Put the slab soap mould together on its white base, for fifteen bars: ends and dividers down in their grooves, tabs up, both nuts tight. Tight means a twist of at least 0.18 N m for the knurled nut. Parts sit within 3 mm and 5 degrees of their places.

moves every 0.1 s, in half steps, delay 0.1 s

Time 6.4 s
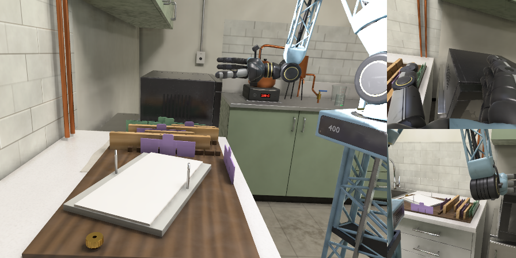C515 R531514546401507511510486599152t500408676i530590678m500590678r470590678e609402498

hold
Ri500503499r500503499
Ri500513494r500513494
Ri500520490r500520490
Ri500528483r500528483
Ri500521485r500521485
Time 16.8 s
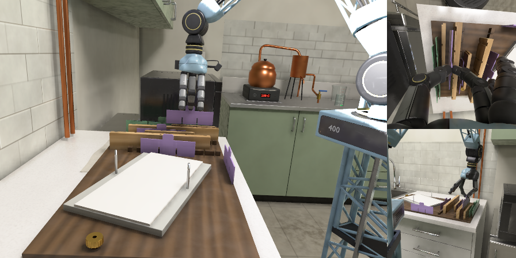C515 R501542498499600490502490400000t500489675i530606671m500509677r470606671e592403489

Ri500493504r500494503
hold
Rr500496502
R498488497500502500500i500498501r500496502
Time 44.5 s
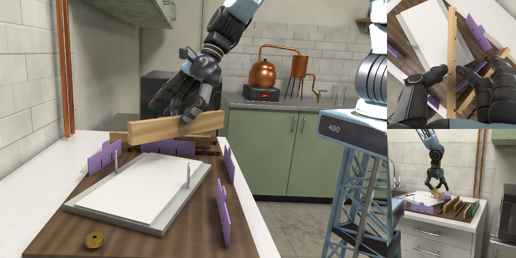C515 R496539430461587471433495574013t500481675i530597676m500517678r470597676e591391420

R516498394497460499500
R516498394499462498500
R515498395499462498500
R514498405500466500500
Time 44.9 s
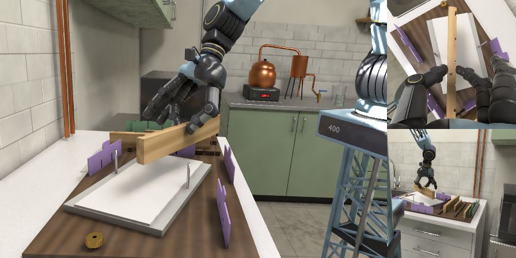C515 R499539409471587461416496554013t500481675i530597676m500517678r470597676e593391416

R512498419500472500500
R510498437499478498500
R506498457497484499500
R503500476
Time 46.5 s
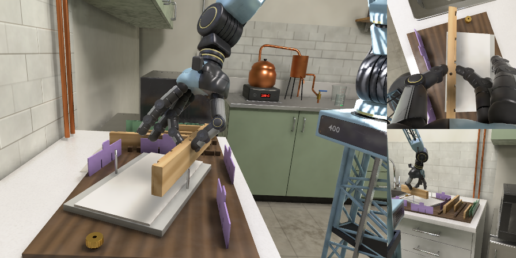C515 R502543391479587456406494534013t500481675i530597676m500517678r470597676e589393411

hold
hold
R500498500
hold
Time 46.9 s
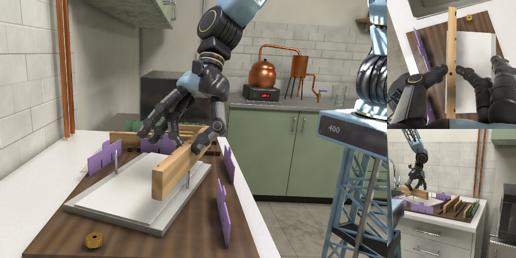C515 R502545391479587456406494534013t500481675i530597676m500517678r470597676e588394410

hold
R502502499500502500500
R502504499
R502506499
R500508500
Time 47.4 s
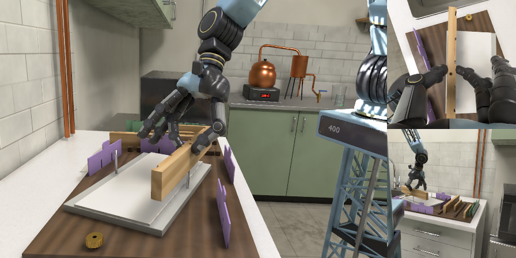C515 R502545391478587456406494535013t500481675i530597676m500517678r470597676e588395409

R500508500
R501506502
R501508502
hold
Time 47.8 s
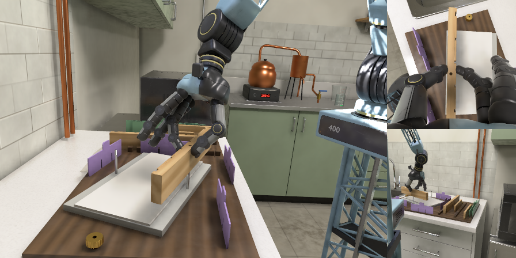C515 R502546391478587456406494535013t500481675i530597676m500517678r470597676e587395409

hold
R500502500
R500498500500500500500
R500494500
R501490502
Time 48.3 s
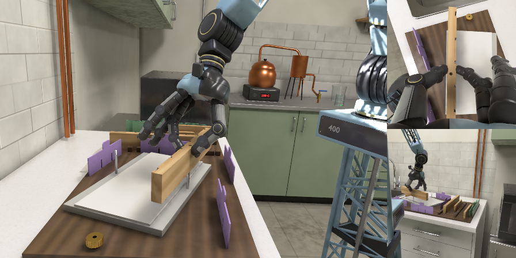C515 R502546391478587456406494535013t500481675i530597676m500518678r470597676e587395409

hold
hold
hold
R499504498
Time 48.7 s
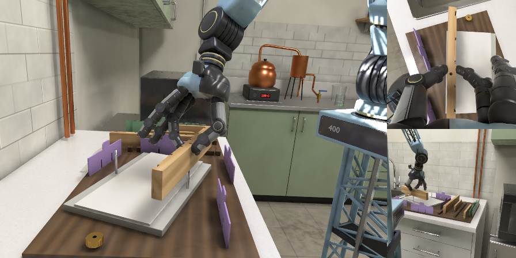C515 R502545391478587456406494535013t500481675i530597676m500518678r470597676e588394410

R499508498
R500510500
R500510500
hold
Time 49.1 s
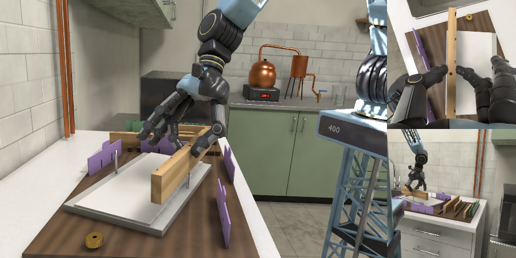C515 R502546391478587456406494535013t500481675i530597676m500518678r470597676e587395409

hold
hold
hold
R501516502
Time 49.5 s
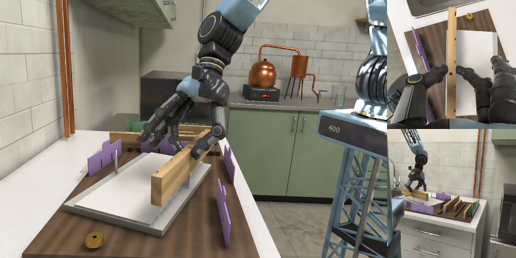C515 R502547391478587456406494535013t500481675i530597676m500518678r470597676e586395409

R501534502498500501500
R501544502
R501540502498500501500
R503530501
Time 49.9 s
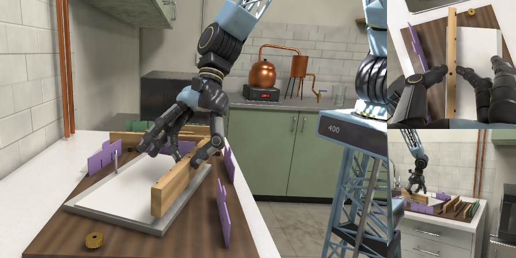C515 R502554391478587455406494535013t500481675i530597676m500518678r470597676e582398408

R502520499
R500512500
R501510502
hold
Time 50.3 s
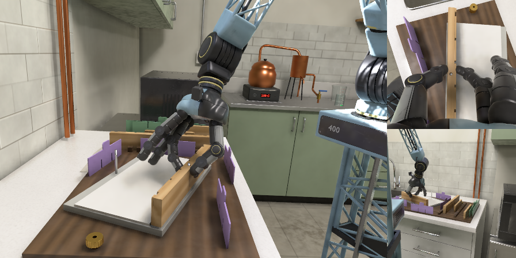C515 R502558391478587455406494535013t500481675i530597676m500518678r470597676e577400407

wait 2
R500502500t500517493m500471487
Rt500506498m500490497
Rt500499500m500500501
Rm500501500
Rt500499500
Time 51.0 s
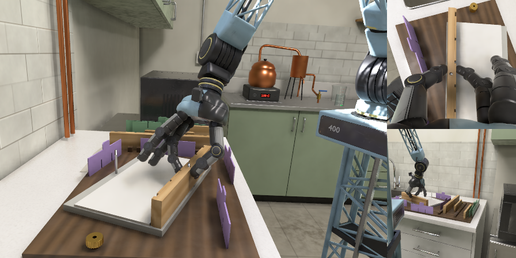C515 R502559391477586455406494535016t500480675i530597676m500519679r470597676e577401407

Rm500500499
Rt500497500m500502499
Rt500495499m500504499
hold
Rt500498500i500509495r500509495
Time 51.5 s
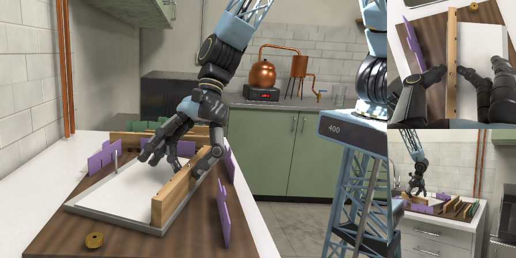C515 R502559391478587455406494535021t500477675i530597676m500522678r470597676e577401406

R500496500t500499501i500516490r500516491
R500478500i500516490r500516490
R499460503i500520485m500500501r500520485
R499442516499508503500t500504500i500515489m500496500e550470516
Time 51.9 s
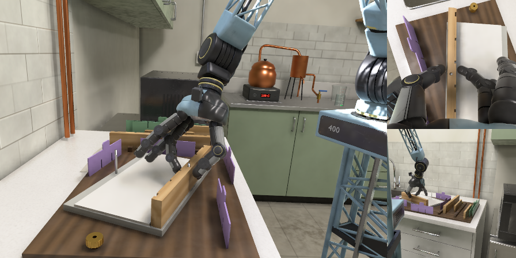C515 R502558391478587455406494535026t500474676i530610668m500524677r470610668e578400407

R494442531499518503500t500505500m500496500
R490460546498530501500m500495500
R487484558498536501500t500501500m500499500
R484498565498538501500t500506498i500498502m500490497r500497502
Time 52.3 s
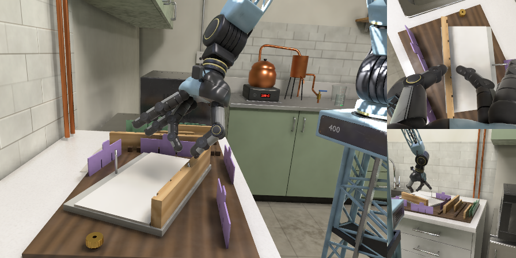C515 R501547396471586458411493545019t500478676i530625657m500520678r470624657e587394411

R486500564498540501500t500501500i500499500m500499500r500500499
R486500564498540504500t500503499m500496499r500501500
R486500564498540504500t500508497i500497502m500488495r500497503
R487500565499540503500t500500501i500503497m500500501r500501500
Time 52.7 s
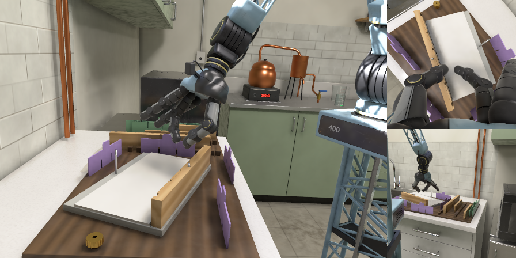C515 R498547409460585465427493568012t500481675i530621660m500516677r470623657e589393415

R486500564499540503500t500504499i500503497m500495499r500497503
R485500562499538503500t500496502i500509492m500508503r500502498
R485500562499540503500m500506502
R484500565501540504500
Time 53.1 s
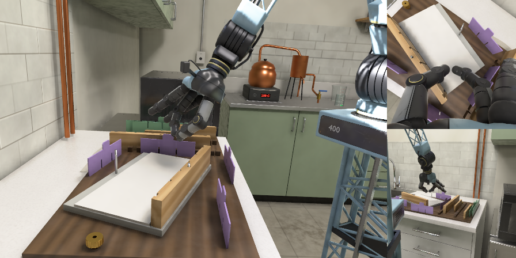C515 R495547422450584477448493585004t500484674i530619662m500511676r470622659e589393416

R486500564501540504500i500504496
R485500562502540503500i500502498
R483498563502540503500i500502498
R482498561502538503500i500503497
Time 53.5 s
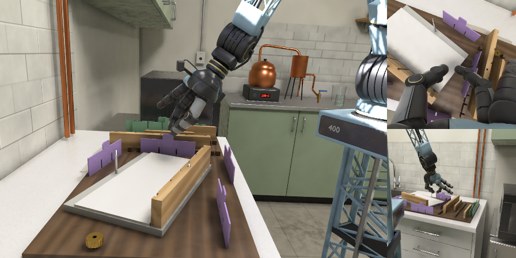C515 R491547436444583491474493596013t500481676i530623659m500517678r470624657e588393415

R482500561501538504500
R484506557501538504500
R487512551502534503500
R491526536501522502500
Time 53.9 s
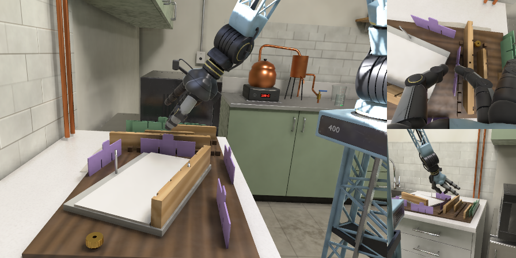C515 R488547448442581506500493600013t500481676i530623659m500517678r470624657e585396411

R494534519501512502500
R498528508
hold
hold
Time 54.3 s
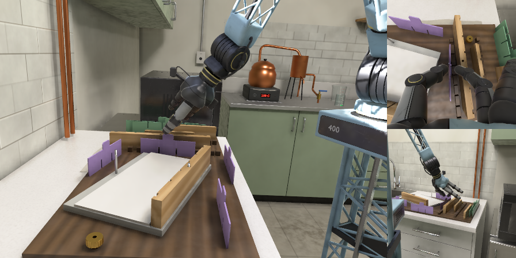C515 R487553453442581513511492599013t500481676i530622659m500517678r470624657e577401404

hold
hold
hold
R500512500
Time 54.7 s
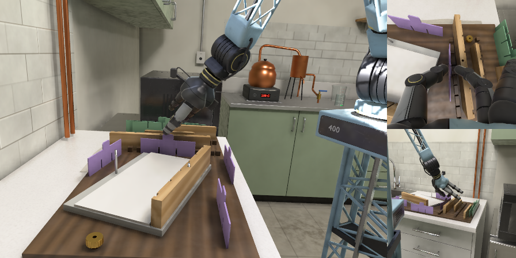C515 R487553453442581513511492599013t500481676i530622659m500517678r470624657e577402403

R499526498
R499532498
R500528500
R501516502
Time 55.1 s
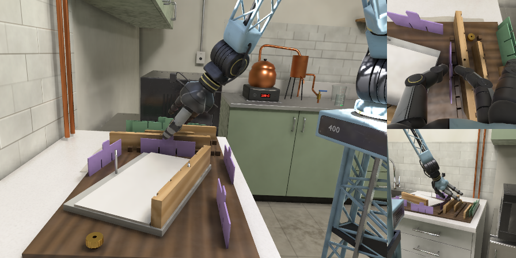C515 R487557453442581513511492599013t500481676i530622659m500517678r470624657e573405400

hold
hold
Rt500501500i500502498m500499500
Rt500505500m500495500
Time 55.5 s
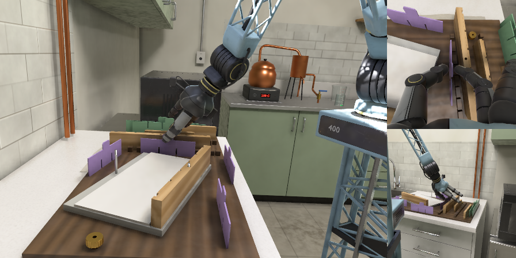C515 R487559453442581513511492599013t500481676i530622659m500517678r470624657e571407398

hold
Rt500505500m500495500
Rt500505500m500495500
Rt500504500m500495500
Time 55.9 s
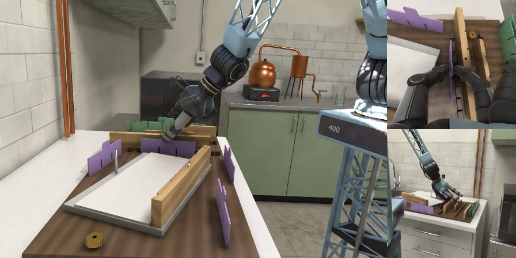C515 R487559453442581513511492599004t500485676i530621660m500513678r470624657e571407398

R500498500t500505500m500495500
R500494500t500507497i500502498m500487494r500497502
R500486500t500516492i500498501m500474486r500493506
R500476500t500523487i500494504m500465478r500492506
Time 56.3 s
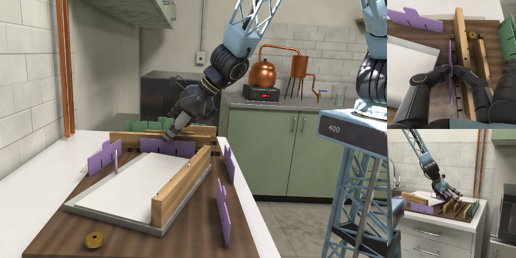C515 R487558453442581513511492599000t500488676i530621661m500509678r470622658e572406399

R500466500i500493505r500492506
R500452500t500523488i500495504m500465479r500492506
R500444500t500522488i500498501r500492505
R500446500r500492505
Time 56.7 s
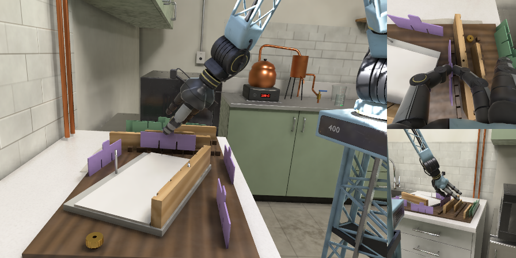C515 R487552453442581513511492599000t500490675i530609670m500509678r470614665e578401403

R500458500r500492505
R497476499i500502498r500492504
Rr500492504
Rr500493504
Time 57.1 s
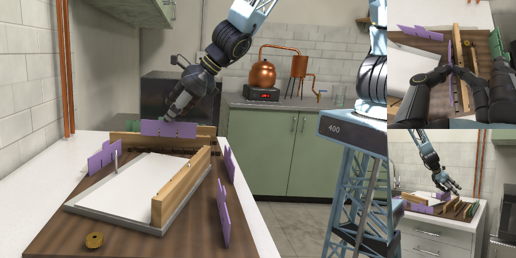C515 R487543453442580513511492599000t500490675i530603673m500509678r470604671e587395410

hold
Rr500496503
R496498508
R485492520
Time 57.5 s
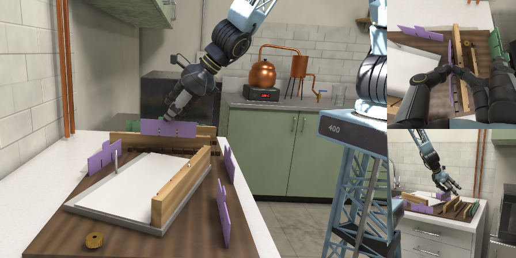C515 R487543453442581513511492599000t500490675i530602674m500509678r470597675e587395410

R470490541
R455494558502498499500e467508537
R444498570502496499500e449520528
R437500578502494499500e442526528
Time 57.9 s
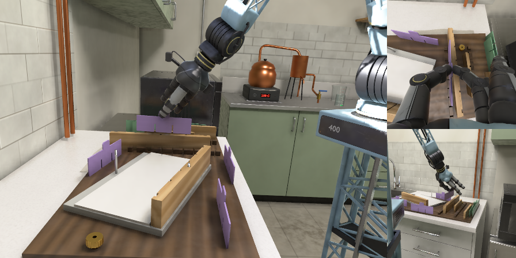C515 R481542461442581513511491599000t500490675i530602674m500509678r470596676e583395416

R434498584e441526538
R433500586501496502500e441528541
R435504582501496502500e439532535
R439514577
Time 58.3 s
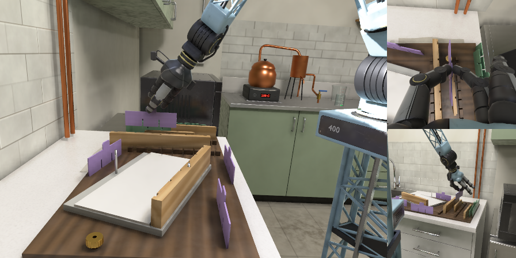C515 R468542477442581512508490599000t500490675i530602674m500509678r470596676e571401423

R449530567503498501500e437542532
R462548551503498501500e439544528
R476556529501498502500
R489552512
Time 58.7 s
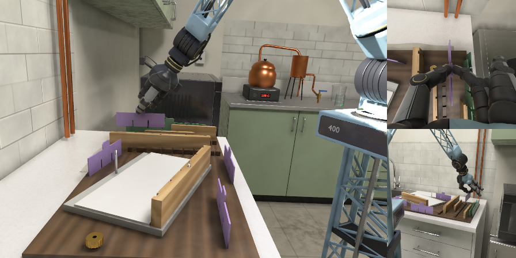C515 R458548490443581512505489599000t500490675i530602674m500509678r470596676e558409430

R497538502
hold
R500504500
hold
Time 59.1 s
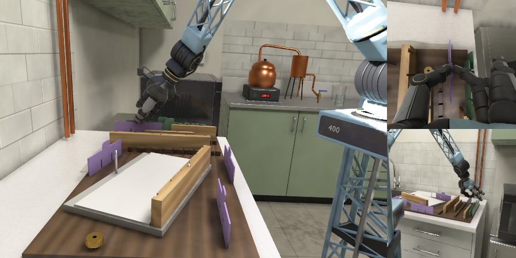C515 R456556492442581511505489599000t500490675i530602674m500509678r470596676e552414430

hold
R500506500
R500512500501500502500
R500516500
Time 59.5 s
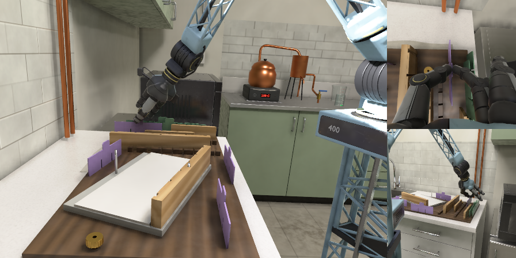C515 R456556492442580512505489599000t500490675i530602674m500509678r470596676e551415430

R500514500
R500508500
hold
hold
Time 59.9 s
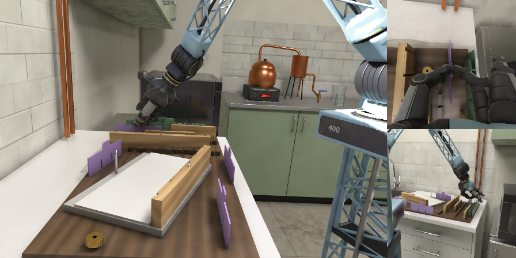C515 R456559492441580512505489599000t500490675i530602674m500509678r470596676e549417429

Rt500517492i500505497m500472485r500499500
Rt500506498i500502499m500490496
Rt500499500i500501500m500500501r500501500
Ri500499500m500501500r500501500
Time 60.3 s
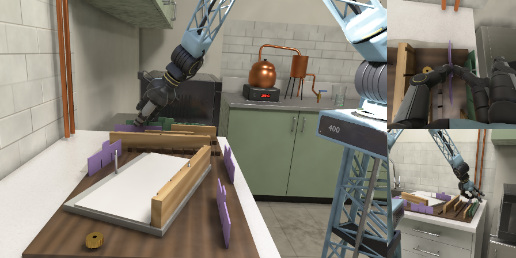C515 R456559492441580512505489599000t500489675i530603674m500509678r470595676e549417429

Rt500499499
Ri500497502m500500499
Rt500497500i500501500m500502499r500505497
Rt500492500i500510494m500506499r500513493
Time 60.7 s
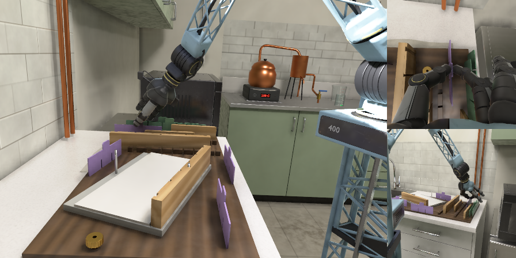C515 R456559492441580512505489599001t500488675i530602674m500512678r470596676e549417429

Rt500491501i500511493m500507500r500517490
Rt500495501i500515489m500505501r500516490
Ri500509493m500501501r500514490
Ri500507494r500511491
